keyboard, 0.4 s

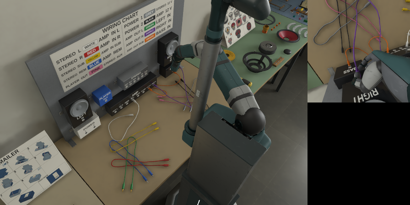R 143 1159 1305, 6 50 86, -36 82 -45, 2, tips 19 34 106, 19 57 108, 7 45 63. Base. Camera 1326, 0 77 64, 100 0 0

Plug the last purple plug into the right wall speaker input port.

> f1 w1 q1 l1 x1
